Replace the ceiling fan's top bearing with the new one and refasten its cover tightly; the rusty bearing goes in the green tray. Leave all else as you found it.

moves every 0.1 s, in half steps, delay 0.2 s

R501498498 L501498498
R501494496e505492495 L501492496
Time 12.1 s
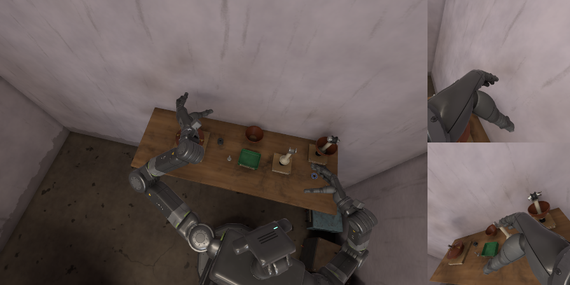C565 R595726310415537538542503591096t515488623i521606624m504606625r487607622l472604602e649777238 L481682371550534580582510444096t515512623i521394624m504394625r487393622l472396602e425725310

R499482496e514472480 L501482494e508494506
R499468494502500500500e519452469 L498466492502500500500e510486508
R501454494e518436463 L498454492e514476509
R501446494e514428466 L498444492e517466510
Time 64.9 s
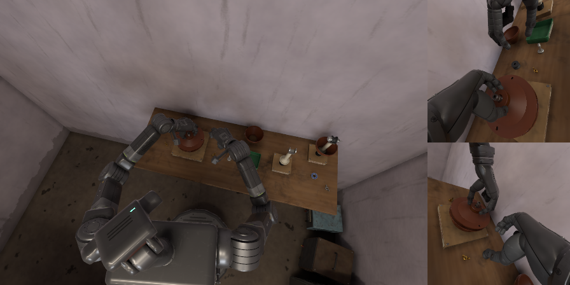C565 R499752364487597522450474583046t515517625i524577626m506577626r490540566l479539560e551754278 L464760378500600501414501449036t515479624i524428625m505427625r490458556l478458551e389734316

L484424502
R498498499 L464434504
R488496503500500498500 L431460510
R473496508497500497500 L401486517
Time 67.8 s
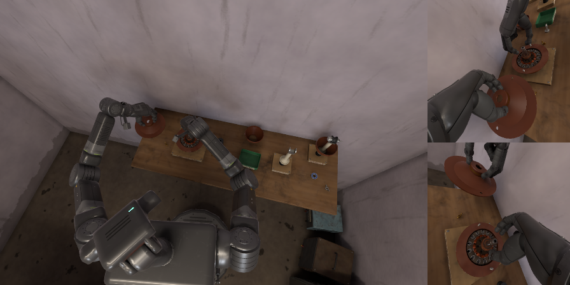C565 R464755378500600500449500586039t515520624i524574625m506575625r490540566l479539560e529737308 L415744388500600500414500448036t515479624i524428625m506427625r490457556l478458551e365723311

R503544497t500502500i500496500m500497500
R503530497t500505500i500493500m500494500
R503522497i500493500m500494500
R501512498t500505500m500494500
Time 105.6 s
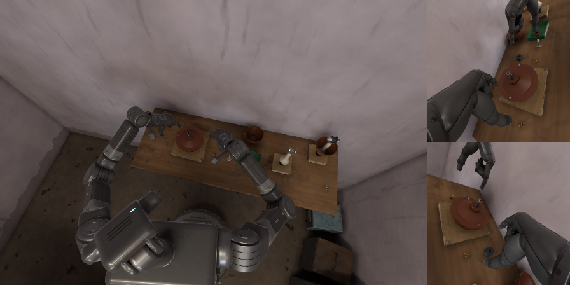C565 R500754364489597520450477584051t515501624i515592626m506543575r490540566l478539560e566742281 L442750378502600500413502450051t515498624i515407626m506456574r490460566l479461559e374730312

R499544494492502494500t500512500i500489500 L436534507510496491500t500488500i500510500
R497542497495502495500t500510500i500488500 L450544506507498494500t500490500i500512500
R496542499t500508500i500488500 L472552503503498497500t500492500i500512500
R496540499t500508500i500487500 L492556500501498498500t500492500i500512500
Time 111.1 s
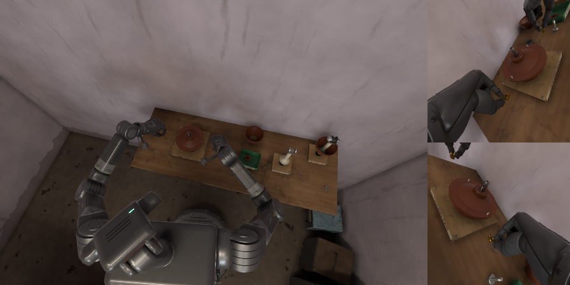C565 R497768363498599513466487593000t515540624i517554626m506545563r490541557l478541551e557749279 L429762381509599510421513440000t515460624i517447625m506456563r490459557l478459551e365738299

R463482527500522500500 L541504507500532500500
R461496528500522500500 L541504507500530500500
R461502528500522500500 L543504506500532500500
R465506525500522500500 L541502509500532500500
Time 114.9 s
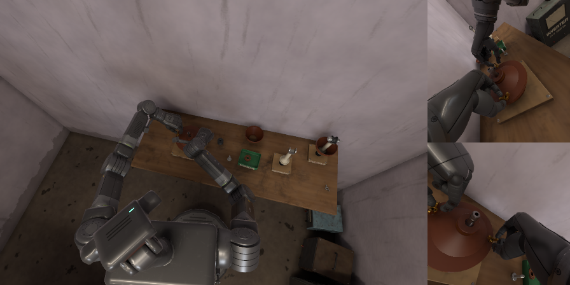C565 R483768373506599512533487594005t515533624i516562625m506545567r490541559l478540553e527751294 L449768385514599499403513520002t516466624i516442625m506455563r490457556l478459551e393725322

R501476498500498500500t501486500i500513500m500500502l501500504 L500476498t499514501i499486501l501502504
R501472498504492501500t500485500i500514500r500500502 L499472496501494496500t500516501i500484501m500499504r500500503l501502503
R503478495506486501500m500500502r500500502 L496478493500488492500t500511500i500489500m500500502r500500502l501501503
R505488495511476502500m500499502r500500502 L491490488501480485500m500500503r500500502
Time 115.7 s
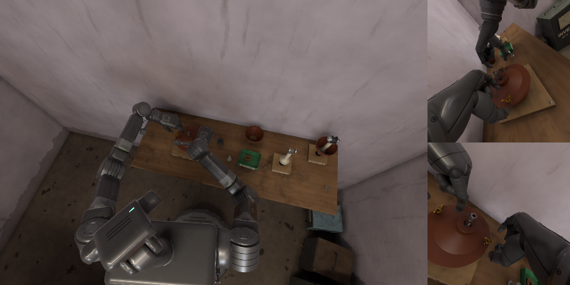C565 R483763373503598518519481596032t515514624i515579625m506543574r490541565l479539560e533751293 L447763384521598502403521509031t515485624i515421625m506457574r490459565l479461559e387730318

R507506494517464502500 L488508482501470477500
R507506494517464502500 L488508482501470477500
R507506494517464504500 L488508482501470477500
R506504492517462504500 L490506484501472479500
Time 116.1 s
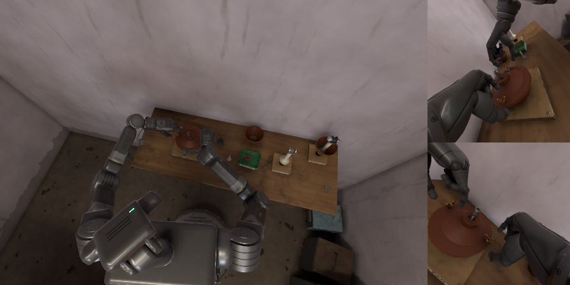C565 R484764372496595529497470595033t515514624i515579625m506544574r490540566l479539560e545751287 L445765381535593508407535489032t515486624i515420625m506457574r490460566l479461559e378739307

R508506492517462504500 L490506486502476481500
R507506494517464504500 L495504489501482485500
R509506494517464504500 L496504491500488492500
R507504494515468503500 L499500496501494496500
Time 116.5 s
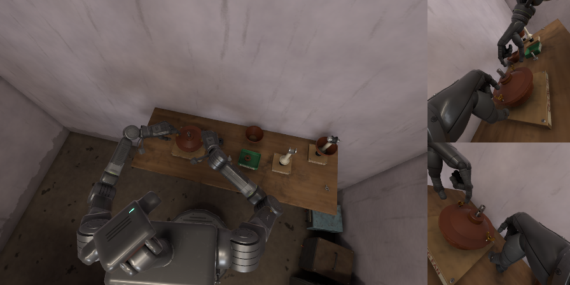C565 R485765372486592538475460588033t515514624i515579625m506544574r490540566l479539560e556749281 L444766378545588516416548473032t515486624i515420625m506457574r490460566l479461559e374747296

R507502496513470503500
R503502497509478502500
R503502497507486503500 L500498498
hold
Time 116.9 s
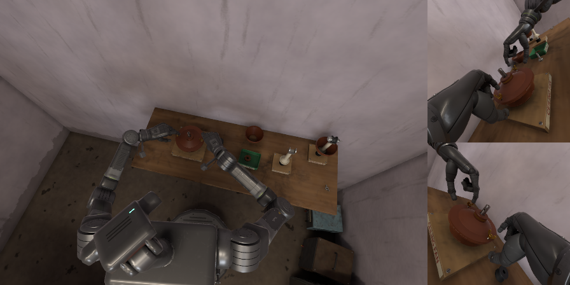C565 R486767371475587542458451576033t515514624i515579625m506544574r490540566l479539560e565744279 L443767377548586519420552469032t515486624i515420625m506457574r490460566l479461559e374749292

hold
hold
hold
hold
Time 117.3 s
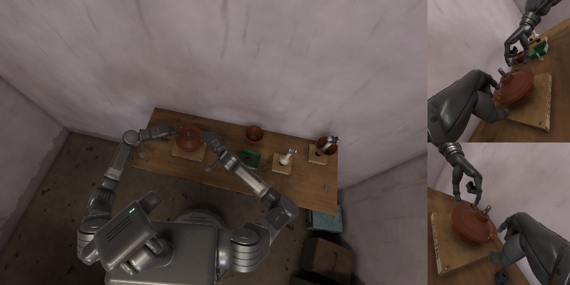C565 R486767371472586543454448572033t515514624i515579625m506544574r490540566l479539560e568742279 L443767377548586519420552469032t515486624i515420625m506457574r490460566l479461559e374749292

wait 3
R500508498 L502508500
R500518498 L502518501
R501528498 L504526501
R501526498 L502524500
R504516493 L497516495
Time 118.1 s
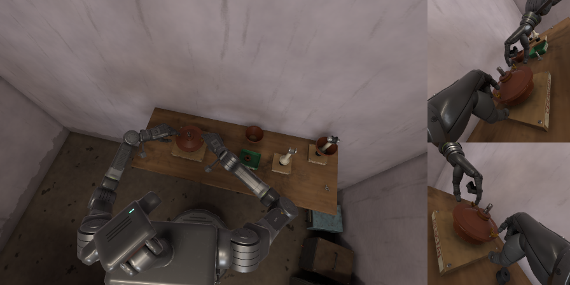C565 R486769371472586543454448572033t515514624i515579625m506544574r490540566l479539560e567742279 L444769378548586519420552469032t515486624i515420625m506457574r490460566l479461559e374749292

R508506490 L491506490
R509498486 L487500487
R507498484 L485498489
R504498483 L484498493
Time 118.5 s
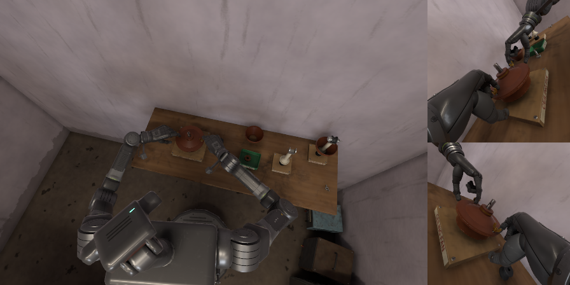C565 R487773370472586543454448572033t515514624i515579625m506544574r490540566l479539560e567744277 L443772377548586519420552469032t515486624i515420625m506457574r490460566l479461559e375750291

R500498482 L483496498
R495498481i500497500 L482496502i499503500
R491498481 L483496506
R488498484i501496500 L484496510500500500500i499504500
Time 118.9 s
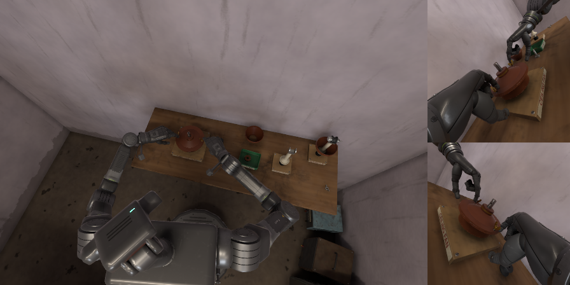C565 R488773368472586543454448572034t515514624i514582625m506544574r490540566l479539560e568744275 L440772376548586519420551469033t515486624i516418625m506457574r490460566l479461559e373750290

R484498485500498500500i502496500 L485498514i499504500
R481498490i502496500 L488498519
R478498493i502497501 L489498523i497505500
R477500499 L492500527
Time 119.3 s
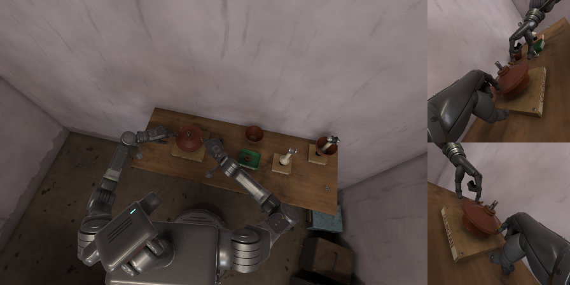C565 R486772365472586543454448572033t515514624i514579625m506544574r490540566l479539560e568745273 L439772377548586518420551470033t515486624i517419626m506457574r490460566l479461559e373749291

R478500501 L499500523i497501500
R483500506i501502500 L506500517i498498500
R488498509i500504500 L513498513i499496500
R490498511i500505500 L514498509i499495500
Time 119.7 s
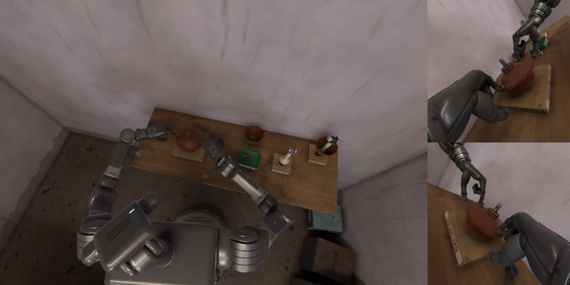C565 R483773365472586543453448572030t515514624i516575626m506544574r490540566l479539560e566747273 L437772381548586518420552469029t515486624i514426626m506457574r490460566l479461559e374748294

R493498512i500506500 L516498507i499494500
R497498515i500507500 L517498502i499493500
R502498518i500508500 L520498497i500493500
R508498517i499508500 L519498491
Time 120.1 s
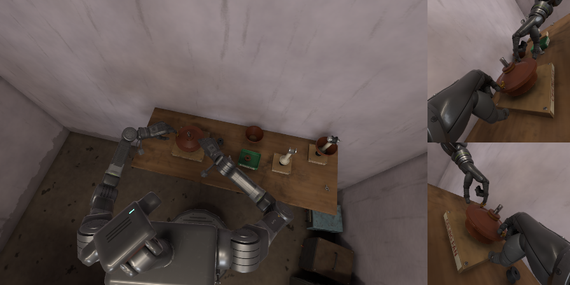C565 R481773367472586543453448572030t515514624i516575625m506544574r490540566l479539560e564747275 L440772383548586519420551469030t515486624i514424625m506457574r490460566l479461559e376748296

R511498514 L518498488i501494500
R515496511 L515498484
R518496508 L514498480
R520498506i498501500 L509498477
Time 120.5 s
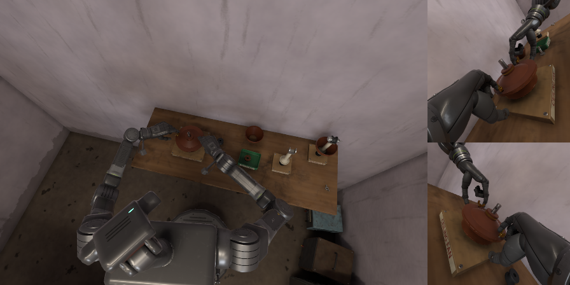C565 R482773370471586543453448572034t515514624i516581625m506544574r490540566l479539560e564746277 L442772382548586519420551469032t515485624i514420625m506457574r490460566l479461559e377749295

R521498501 L505498478
R518498498i498498500 L501498477i502501500
R517498494i499497500 L497500480i502503500
R516498490i499496500 L491500481i502504500
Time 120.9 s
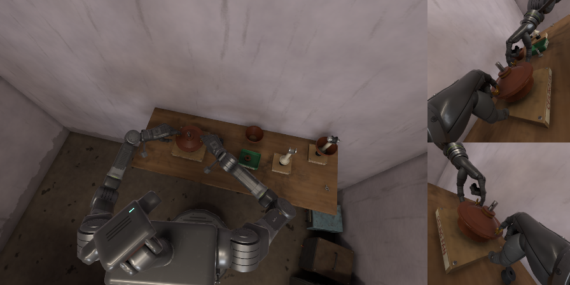C565 R485773371472586543453448572035t515514624i515584625m506544574r490540566l479539560e566744278 L444772379548586519420552469034t515485624i514416625m506457574r490460566l479461559e376750293

R513498487i500495500 L487498487i501505500
R508500484i500494500 L485498489i501506500
R504500483i500493500 L484498493i500507500
R502500481i501493500e508500490 L483498498i500507500
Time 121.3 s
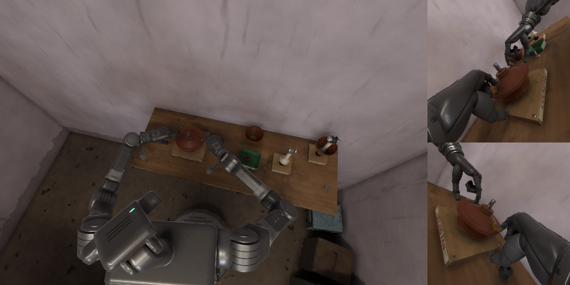C565 R487773370472586543453448572035t515514624i514583625m506544574r490540566l479539560e568743276 L442772377548586519420551469034t515486624i516416625m506457574r490460566l479461559e374750291

R497498480i501493500e504500493 L482498504
R491500481i502494500 L483498508i499506500
R486498483 L486498511
R483498488 L489498513
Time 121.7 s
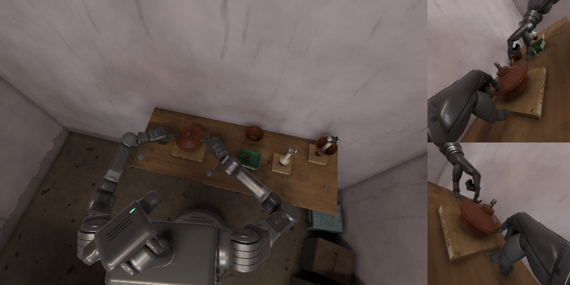C565 R488773367472586543454449572033t515514624i514579625m506544574r490540566l479539560e569744274 L439773377548586518420551469032t515486624i516420625m506457574r490460566l479461559e373750290

R481498490 L491498514
R482498494i501500500 L494498518i499501500
R481498496 L496498519i498499500
R480498503i501502500 L503496520
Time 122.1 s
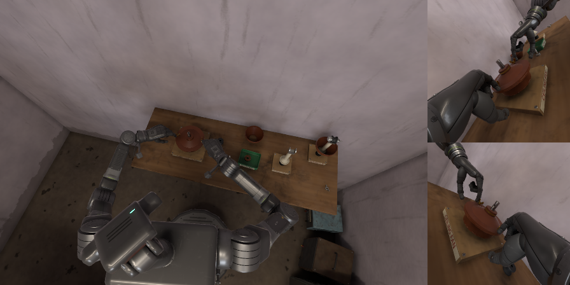C565 R485773365472586543454448572031t515514624i515575625m506544574r490540566l479539560e568745273 L438773379548586518420551470030t515486624i516425625m506457574r490460566l479461559e373749292

R481498507i501503500 L508498517i499496500
R488498509i501505500 L513498511i499495500
R493498512i500506500 L514498509i499494500
R495498514i500507501 L515498505i499493500
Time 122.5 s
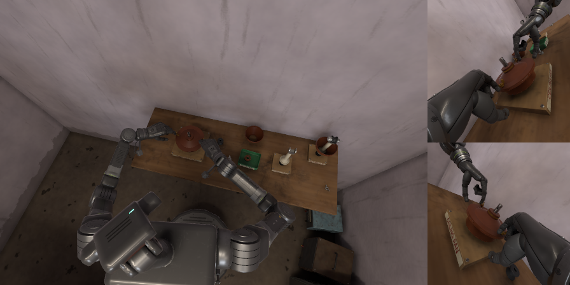C565 R482773365472586543453448572030t515514624i516574625m506544574r490540566l479539560e565747274 L438773382548586518420551469029t515485624i515425625m506457574r490460566l479461559e375748294

R497498515i500508501 L519498502i499492500
R502498516 L520498497
R508498517i499506500 L519498493i500493500
R511498514 L518498488
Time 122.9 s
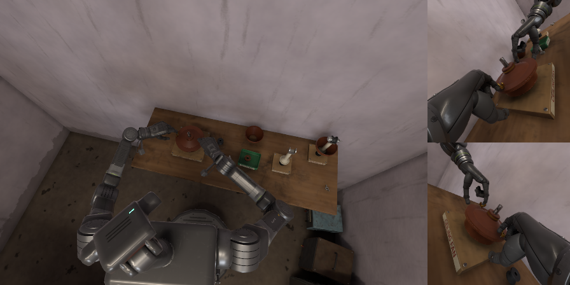C565 R481773368472586543453448572032t515514624i516578626m506544574r490540566l479539560e564747276 L440773383548586519420551469031t515485624i514422625m506457574r490460566l479461559e377748296

R515498511i498505500 L517498484
R518498508 L514498480
R520498506 L509498477i501498500
R519498502i498500499 L505498476i502500500
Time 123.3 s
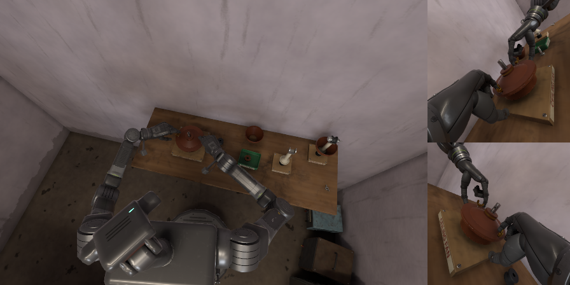C565 R482773370472586543453448572034t515514624i516583626m506544574r490540566l479539560e564745278 L443773382548586519420551469033t515485624i514418625m506457574r490460566l479461559e377749295

R518498496i498498499 L499498478i502502500
R517498492i499496500 L495500481i502503501
R516498488i500495500 L492498483i501505501
R511498487i500495500 L489498486i501506500
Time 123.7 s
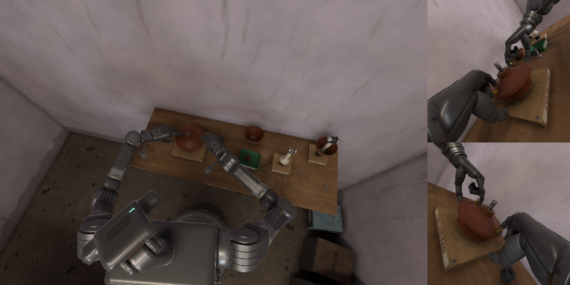C565 R486773371472586543453448572035t515514624i514584625m506544574r490540566l479539560e566744278 L443773378548586519420551469034t515486624i515415625m506457574r490460566l479461559e376750292

R508500484i500494500 L485498489i501507500
R504500483i500493500 L482500494i501507500
R500500482i501493500 L484498500i500506500
R493500481 L482498504i499506500
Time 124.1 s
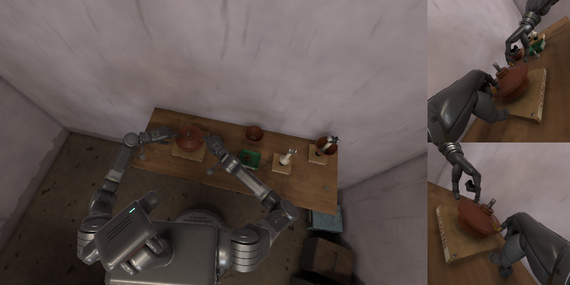C565 R488773369472586543453448572034t515514624i514583625m506544574r490540566l479539560e568743276 L442773376548586518420551469033t515486624i516418626m506457574r490460566l479461559e374751290

R491500481i502494500 L483498508
R486498483 L484498512i499504499
R484498485 L487498513
R481498490i501498500 L493496516
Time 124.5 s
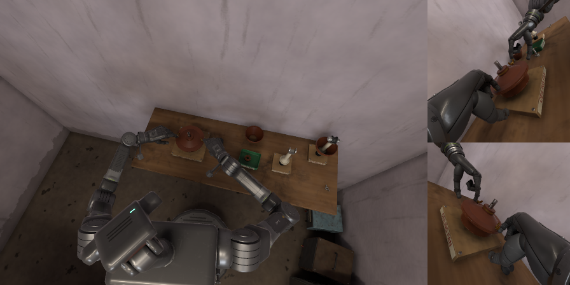C565 R487773366472586543454448572032t515514624i514578625m506544574r490540566l479539560e569744274 L439773377548586518420551469031t515486624i516422626m506457574r490460566l479461559e373750290

R480498494i501500500 L494496518i499500500
R479496499i501501500 L498496519
R480496501i501503500 L502496518i498497500
R483498506i501504501 L508498517
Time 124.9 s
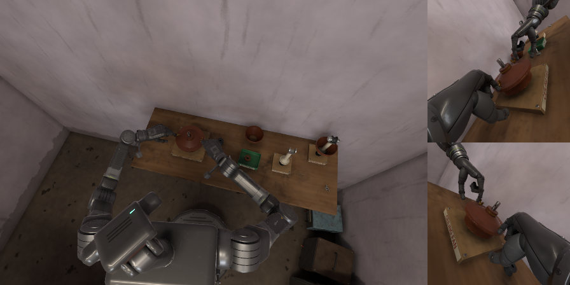C565 R484773365472586543454448572030t515514624i515575625m506544574r490540566l479539560e567746273 L437773380548586518420551470030t515485624i516425625m506457574r490460566l479461559e374749292

R488500509i500505501 L513498511i499495500
R494498508i500506501 Li499495501
Li499494501
Ri500507500 Li499493501
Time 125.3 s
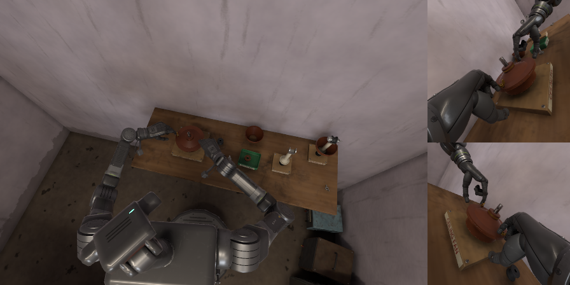C565 R482773366472586543453448572031t515514624i516575625m506544574r490540566l479539560e565747274 L438773382548586519420551469029t515485624i515425625m506457574r490460566l479461559e376748295

Li499493500
Ri499507500 Li499493500
Li500493500
Ri499506500
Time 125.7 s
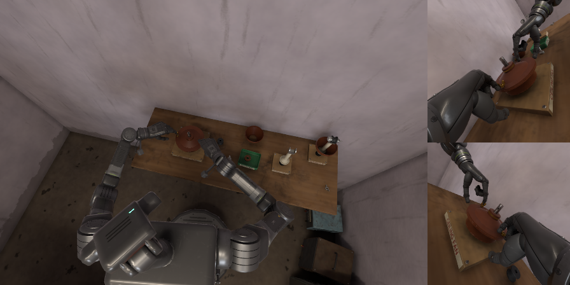C565 R481773366472586543453449572032t515514624i516578626m506544574r490540566l479539560e564747275 L438773383548586519420551469031t515485624i514422626m506457574r490460566l479461559e376748295

Ri499506500
R500498502 L506498499
R499498506 L511498502
R498498511 L515498501
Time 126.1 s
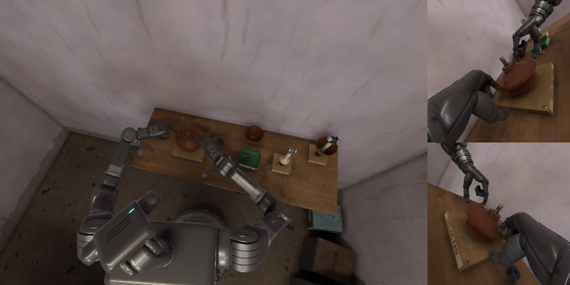C565 R481773366472586543453449572033t515514624i515580626m506544574r490540566l479539560e564747275 L439773383548586519420551469032t515485624i515420626m506457574r490460566l479461559e376748295

R501498514 L518498500
R506500515 L517500494i500497499
R510500514i499503499 L516500490
R511500512i499502499 L515500486i501498500
